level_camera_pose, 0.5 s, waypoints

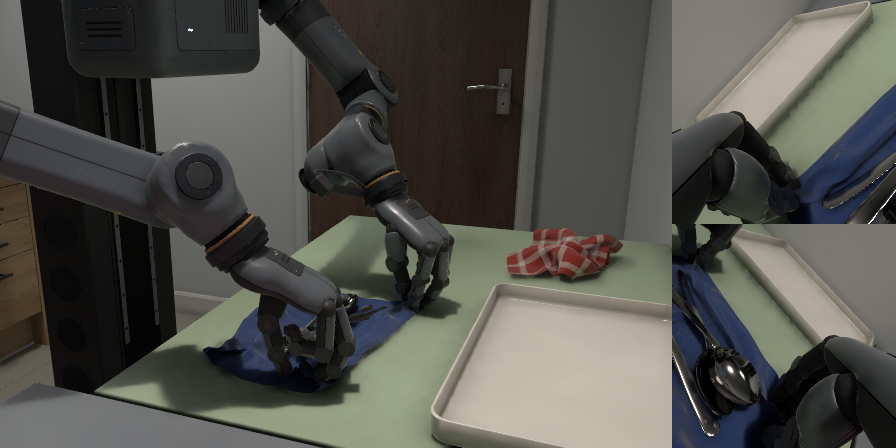R -34 314 604, 0 100 0, 100 0 -8, 24, tips 17 27 124, 25 67 125, 6 67 125, -13 41 67. L 104 316 793, 0 100 0, -78 0 63, 0, tips 16 -38 124, 24 -50 125, 6 -50 125, -13 -41 63. Base. Camera 333, 0 26 97, 100 0 0
R491579401500600500600500492024t500500500i500500500m500500500r500500500 L526579448500600500422500563000t500500500i500500500m500500500r500500500 B500500500

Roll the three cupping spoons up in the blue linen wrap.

R492579401500600500600500492012t500506500i499493500m500494500r500500499 Lt506460478i498522489m500519488r500499495
